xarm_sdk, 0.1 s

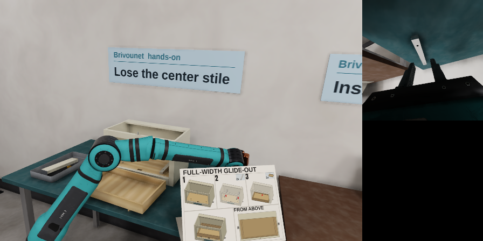R 491 -880 97, 60 -24 -76, 38 92 0, 40. Base. Camera -608 -729 687, 96 15 -26, 16 -99 4
arm.set_servo_cartesian([491.5, -879.7, 96.7, 179.7, 40.2, 157.4])
arm.set_gripper_position(306)
base.move(0.0, 0.0, 0.0)

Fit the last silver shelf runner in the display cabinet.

arm.set_servo_cartesian([492.7, -890.5, 66.6, 180.1, 40.4, 157.4])
base.move(0.0, 0.2, 0.0)
